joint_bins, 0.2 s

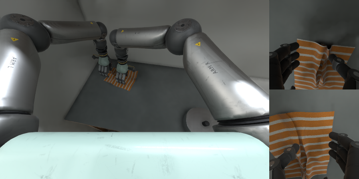R joints 100 -10 -116 61 -69 26 3, 561 82 835, -8 3 -100, -93 35 8, 65, tips 0 -43 145, 23 41 147, 0 40 147, -23 41 147. L joints 102 19 -125 65 -72 26 -65, 627 216 834, -10 3 -99, 93 -35 -11, 65, tips 0 42 145, 23 -41 147, 0 -41 146, -23 -41 147. Torso joints 662. Base. Head 0 58. Camera 125 1 1374, 53 0 -85, 0 -100 0

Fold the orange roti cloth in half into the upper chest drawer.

128 127 128 127 127 129 127 133 128 128 128 128 128 128 128 128 128 128 128 128 128 128 128 128 128 128 128 133 128 128 128 128 128 128 128 128 128 128 128 128 128 128 128 128 128 128
